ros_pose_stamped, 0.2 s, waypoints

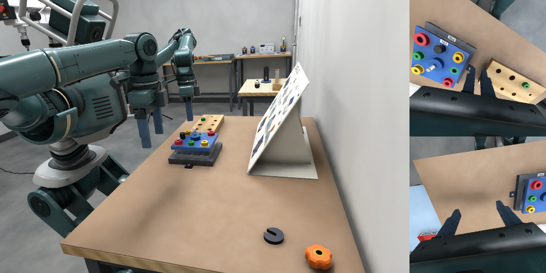R 359 -193 165, -1 0 -100, -10 99 0, 81. L 342 138 107, 3 -3 -100, -26 96 -3, 13. Base. Camera 658 -741 395, -27 89 -37, 96 26 -7
right_pose: {position: {x: 0.3588, y: -0.1928, z: 0.1650}, orientation: {x: 0.052, y: -0.999, z: 0.000, w: 0.003}}
right_gripper: {position: 0.0810}
left_pose: {position: {x: 0.3422, y: 0.1377, z: 0.1071}, orientation: {x: -0.132, y: 0.991, z: -0.015, w: 0.011}}
left_gripper: {position: 0.0130}
base: {forward: 0.0000, left: 0.0000, turn_left: 0.000}

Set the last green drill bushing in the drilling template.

right_pose: {position: {x: 0.3589, y: -0.1930, z: 0.1642}, orientation: {x: 0.052, y: -0.999, z: 0.000, w: 0.004}}
left_pose: {position: {x: 0.3405, y: 0.1927, z: 0.1052}, orientation: {x: -0.132, y: 0.991, z: -0.010, w: 0.008}}
left_gripper: {position: 0.0184}
base: {forward: -0.0001, left: 0.0000, turn_left: 0.000}
